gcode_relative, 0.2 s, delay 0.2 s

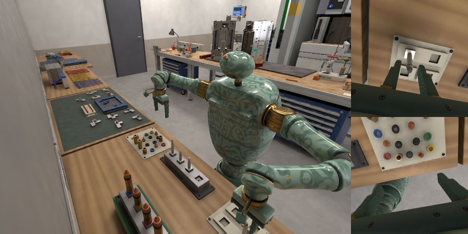R 371 -321 184, 0 0 -100, 1 -100 0, 110. L 486 394 106, -1 0 -100, 1 -100 0, 34. Base. Camera 865 565 700, -49 -73 -48, -82 57 -2

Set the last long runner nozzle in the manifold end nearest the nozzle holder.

T2 G91 G1 X0.2 Y0.1 Z-6.6
